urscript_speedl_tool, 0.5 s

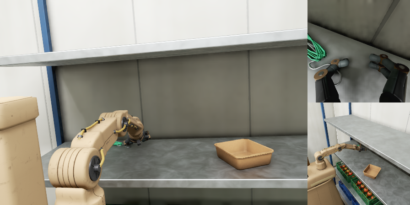R -103 338 1128, -5 52 85, 96 -21 19, 39, tips 0 -27 108, 10 27 109, -10 27 109. Camera 1390, -1 14 99, 100 8 0

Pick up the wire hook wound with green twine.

speedl(in_tool([-0.035, -0.075, -0.077, 0.09, -0.32, 0.00]), a=5)
rq_move(156)
set_thumb([0.000, -0.002, 0.000])
set_index([0.000, 0.000, 0.000])
set_middle([0.000, 0.000, 0.000])
